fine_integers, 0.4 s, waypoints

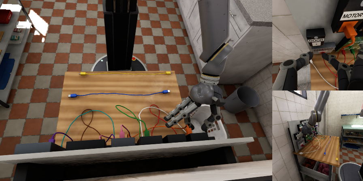R 747 210 994, 67 -11 -73, -21 -98 -4, 28, tips 0 -27 176, 30 125 157, 0 24 178, -30 118 163. Camera 862 -120 1565, -45 17 -88, 16 98 11
74702,20999,99445,28699,-3243,11395,2786,0,-2698,17613,3034,12500,15675,0,2418,17811,-3034,11836,16251

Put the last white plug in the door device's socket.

73991,21056,99606,28719,-3072,11290,2788,0,-2738,17602,3034,12499,15694,0,2500,17833,-3034,12133,15953
